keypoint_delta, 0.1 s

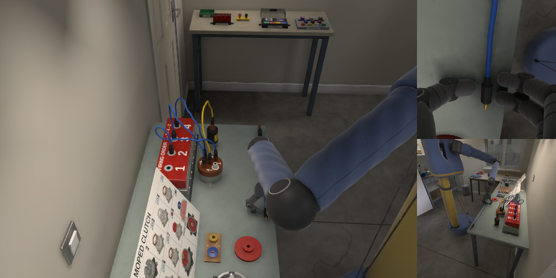R 219 1190 886, 0 100 -6, 100 0 -7, 27, tips 0 -26 159, 15 24 160, -15 24 160. Base. Camera 1193, -1 66 75, 100 1 0

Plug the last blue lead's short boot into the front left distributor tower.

R500500500506501499494501500t500505500i500495500m500495500
